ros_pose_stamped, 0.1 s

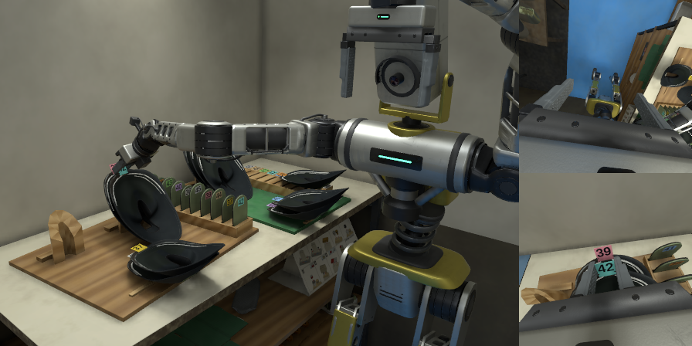R 276 -785 208, 9 -77 -63, -99 -11 0, 31. L 395 84 531, 0 0 -100, 0 -100 0, 110. Base. Camera 1032 366 628, -74 -60 -31, -63 78 1
right_pose: {position: {x: 0.2764, y: -0.7848, z: 0.2076}, orientation: {x: 0.673, y: -0.600, z: 0.323, w: 0.287}}
right_gripper: {position: 0.0309}
left_pose: {position: {x: 0.3949, y: 0.0842, z: 0.5312}, orientation: {x: 1.000, y: 0.000, z: 0.000, w: 0.001}}
left_gripper: {position: 0.1100}
base: {forward: 0.0000, left: 0.0000, turn_left: 0.000}

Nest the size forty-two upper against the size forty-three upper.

right_pose: {position: {x: 0.2769, y: -0.7817, z: 0.2136}, orientation: {x: 0.673, y: -0.600, z: 0.323, w: 0.287}}
right_gripper: {position: 0.0007}
left_pose: {position: {x: 0.3948, y: 0.0842, z: 0.5312}, orientation: {x: 1.000, y: 0.000, z: 0.000, w: 0.001}}
base: {forward: -0.0001, left: 0.0000, turn_left: 0.000}
